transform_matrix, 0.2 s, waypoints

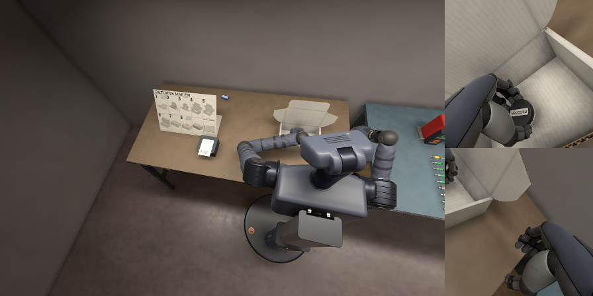R 455 -274 977, 0 0 -100, 93 37 0, 47, tips 15 16 124, 21 78 125, 4 78 125, -13 78 122, -27 80 109. L 466 7 875, 0 0 -100, -100 -1 0, 43, tips 14 -19 124, 21 -76 125, 4 -77 125, -12 -70 121, -27 -73 109. Base. Camera -222 221 2022, 42 19 -89, 23 -97 -10
right matrix: -0.372 0.928 0.003 0.455 0.928 0.372 -0.004 -0.274 -0.005 0.001 -1.000 0.977; gripper: 0.047; thumb: 0.015 0.016 0.124; index: 0.021 0.078 0.125; middle: 0.004 0.078 0.125; ring: -0.013 0.078 0.122; little: -0.027 0.080 0.109
left matrix: 0.006 -1.000 -0.005 0.466 -1.000 -0.006 0.002 0.007 -0.002 0.005 -1.000 0.875; gripper: 0.043; thumb: 0.014 -0.019 0.124; index: 0.021 -0.076 0.125; middle: 0.004 -0.077 0.125; ring: -0.012 -0.070 0.121; little: -0.027 -0.073 0.109
base: 0.000 0.000 0.000

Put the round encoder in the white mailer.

right matrix: -0.383 0.924 0.004 0.455 0.924 0.383 -0.003 -0.274 -0.004 0.003 -1.000 0.977; gripper: 0.046
left matrix: 0.012 -1.000 0.006 0.466 -1.000 -0.012 -0.004 0.007 0.004 -0.006 -1.000 0.861; gripper: 0.030; thumb: 0.014 -0.018 0.124; index: 0.021 -0.077 0.125; middle: 0.004 -0.078 0.125; ring: -0.012 -0.071 0.121; little: -0.027 -0.074 0.109
base: 0.001 0.000 0.001
